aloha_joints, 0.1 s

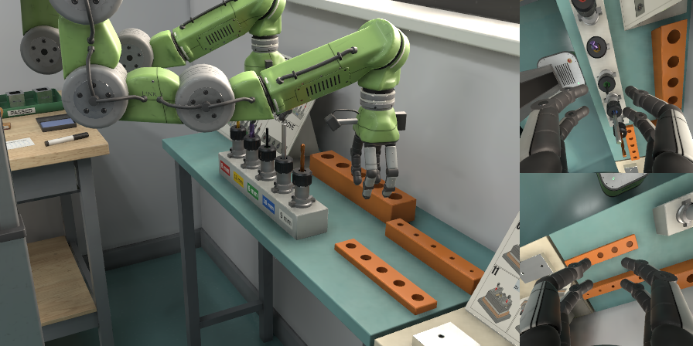R joints 19 -2 73 39 125 142 36, 524 -345 190, 0 0 -100, 34 94 0, 43, tips 18 -29 147, 18 30 147, -18 30 147, -18 -29 147. L joints -21 -4 76 44 65 -154 -111, 505 37 219, 1 -1 -100, 96 -28 1, 53, tips 18 34 146, 18 -34 146, -18 -34 146, -18 34 146. Torso joints 832. Base. Camera -125 -1180 655, 41 82 -39, 89 -45 -1
[-0.360, -0.077, 1.325, 0.774, 1.139, -2.686, -1.929, 0.42, 0.018, 0.034, 0.146, 0.018, -0.034, 0.146, -0.018, -0.034, 0.146, -0.018, 0.034, 0.146, 0.323, -0.027, 1.269, 0.684, 2.174, 2.484, 0.629, 0.34, 0.018, -0.029, 0.147, 0.018, 0.030, 0.147, -0.018, 0.030, 0.147, -0.018, -0.029, 0.147, 0.832, 0.000, 0.000, 0.000]

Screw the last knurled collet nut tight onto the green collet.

[-0.359, -0.071, 1.497, 0.594, 1.158, -2.706, -1.650, 0.42, 0.018, 0.034, 0.146, 0.018, -0.034, 0.146, -0.018, -0.035, 0.147, -0.018, 0.035, 0.146, 0.323, -0.026, 1.268, 0.683, 2.175, 2.483, 0.630, 0.34, 0.018, -0.029, 0.147, 0.018, 0.029, 0.147, -0.018, 0.029, 0.147, -0.018, -0.029, 0.147, 0.832, 0.000, 0.000, 0.000]
